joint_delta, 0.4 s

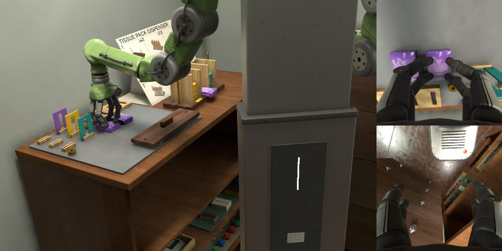R joints -17 -56 54 114 120 147 48, 261 -142 150, 0 0 -100, 0 100 0, 126, tips 18 -74 147, 18 74 147, -18 74 147, -18 -74 147. L joints 54 13 10 76 137 124 42, 338 558 40, 0 0 -100, -76 65 0, 22, tips 18 19 146, 18 -19 147, -18 -19 146, -18 19 146. Torso joints 765. Base. Camera -1165 266 672, 91 0 -41, -3 -100 -7

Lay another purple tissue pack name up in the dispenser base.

L516446519550485524470501t500500500i500499500m500500500r500500500 B500500500
